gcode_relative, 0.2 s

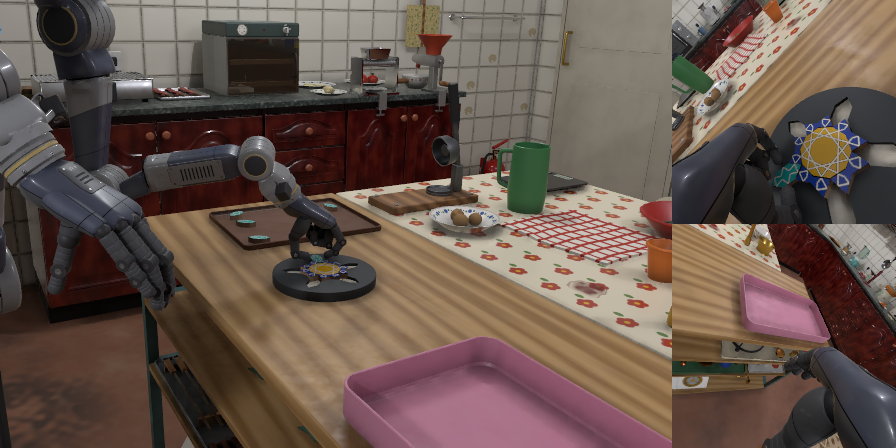R 352 -346 211, 0 0 -100, 100 0 0, 96, tips 15 -12 123, 21 106 124, 4 106 125, -13 107 122, -28 104 102. L 506 254 18, 0 0 -100, -93 -37 0, 15, tips 17 -25 106, 17 -68 107, 6 -44 65, -10 -41 58, -21 -41 53. Base. Camera 635 -970 497, -7 95 -31, 100 8 2

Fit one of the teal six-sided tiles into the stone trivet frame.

T2 G91 G1 X-4.7 Y5.0 Z11.4 A0.0 B0.1 C2.5 S17.8
T2 M100 (index) 0.8 0.4 0.1
T2 M100 (middle) 0.0 0.3 3.7
T2 M100 (little) 0.0 1.0 0.0
